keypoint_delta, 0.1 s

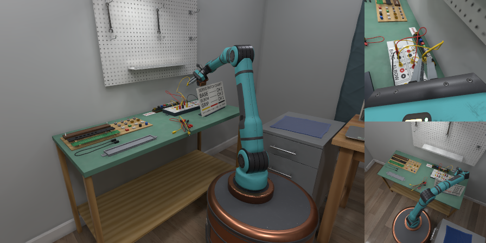R 54 294 1751, -81 55 -20, -45 -38 81, 10. Base. Camera 1252, -1 34 94, 100 2 0

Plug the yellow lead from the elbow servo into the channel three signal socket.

R495521519535522471530530459 B500500500
